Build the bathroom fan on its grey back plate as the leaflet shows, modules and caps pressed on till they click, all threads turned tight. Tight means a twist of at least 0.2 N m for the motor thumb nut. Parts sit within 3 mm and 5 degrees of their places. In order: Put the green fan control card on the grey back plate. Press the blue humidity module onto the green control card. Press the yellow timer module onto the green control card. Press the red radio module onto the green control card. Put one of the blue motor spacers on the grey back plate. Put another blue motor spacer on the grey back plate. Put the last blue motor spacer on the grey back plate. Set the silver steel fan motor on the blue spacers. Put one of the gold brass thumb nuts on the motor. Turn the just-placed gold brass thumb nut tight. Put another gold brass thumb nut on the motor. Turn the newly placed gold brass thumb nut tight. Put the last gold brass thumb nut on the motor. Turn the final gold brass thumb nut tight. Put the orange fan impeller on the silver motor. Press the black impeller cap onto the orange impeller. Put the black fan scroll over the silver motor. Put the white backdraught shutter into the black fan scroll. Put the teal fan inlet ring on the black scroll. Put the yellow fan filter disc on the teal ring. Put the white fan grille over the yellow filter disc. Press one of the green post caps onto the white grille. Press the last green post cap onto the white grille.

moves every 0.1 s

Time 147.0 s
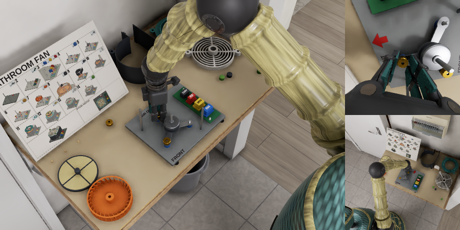C553 R486775456500600500533500406026e525616403

R501500499501447500500
R501500500500445500500
R500499500500446500500
R499500500500446500500
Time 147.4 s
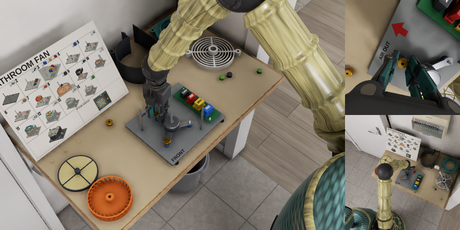C553 R486775456500600500592500460026e534613416

R500500499500446500500
R500500500500446500500
R501499500500446500500e523502534
R501500500500446500500
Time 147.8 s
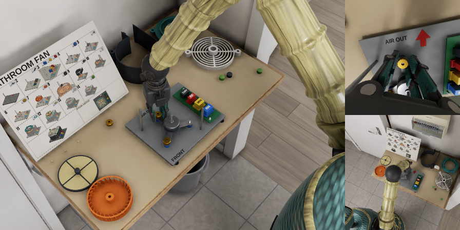C553 R486774456500600500591500542027e543614430

R500500500500446501500
R500500499500447500500
R500500499501446500500
R500500500500446500500e523512534
